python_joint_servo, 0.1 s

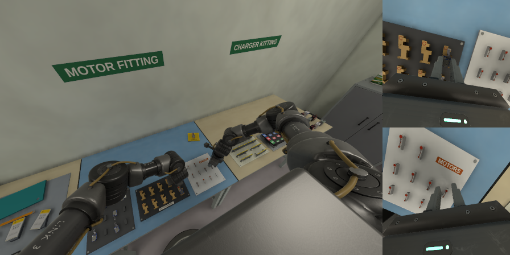R joints 66 50 -116 97 -32 -20 88, 450 -339 33, 19 15 -97, 63 -77 0, 26. L joints 61 -18 -113 61 -62 -35 -11, 450 -99 31, 31 0 -95, 0 -100 0, 18. Torso joints 905. Base. Camera 123 -36 797, 63 -31 -71, -44 -90 0
right.servo_j([1.158, 0.881, -2.029, 1.692, -0.555, -0.346, 1.533])
right.gripper.move(0.026)
left.servo_j([1.071, -0.311, -1.965, 1.065, -1.080, -0.616, -0.193])
left.gripper.move(0.018)
torso.move(0.905)
base.move(0.000, 0.000, 0.000)

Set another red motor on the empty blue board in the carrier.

right.servo_j([1.140, 0.875, -2.027, 1.681, -0.540, -0.352, 1.533])
right.gripper.move(0.017)
left.servo_j([1.059, -0.317, -1.976, 1.042, -1.060, -0.613, -0.210])
left.gripper.move(0.016)
